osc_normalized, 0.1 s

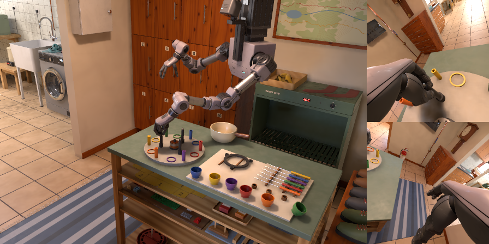R 459 -313 292, 0 0 -100, 100 0 0, 96, tips 15 -12 123, 26 105 124, 5 106 125, -16 106 122, -40 102 103. L 718 198 109, 2 -4 -100, -97 26 -3, 8, tips 15 -36 124, 21 -59 125, 5 -58 125, -12 -43 56, -28 -40 51. Base. Camera 1317 1761 931, -39 -83 -41, -91 41 3

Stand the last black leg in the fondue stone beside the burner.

[0.000, 0.000, 0.000, 0.000, 0.000, 0.000, -1.00, 0.000, 0.000, 0.000, 0.000, 0.000, 0.000, 0.000, 0.000, 0.000, 0.000, 0.000, 0.000, 0.000, 0.000, 0.000, 0.000, 0.000, -0.016, 0.000, 0.000, 0.000, 1.00, 0.000, 0.000, 0.000, 0.000, 0.000, 0.000, 0.000, 0.000, 0.000, 0.000, 0.000, 0.000, 0.000, 0.000, 0.000, 0.000, 0.000, 0.000]
